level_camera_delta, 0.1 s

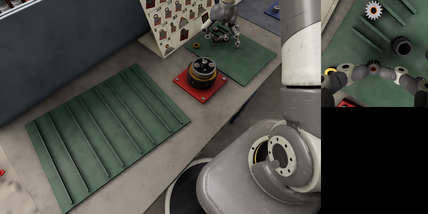R 256 630 741, 0 100 0, 98 0 -18, 15, tips 0 -22 158, 30 99 175, 0 17 160, -30 95 176. Base. Camera 670, -2 86 50, 100 2 0

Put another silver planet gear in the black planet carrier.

R493482486500498501486t500510495i500499500m500484492r500500500 B500500500
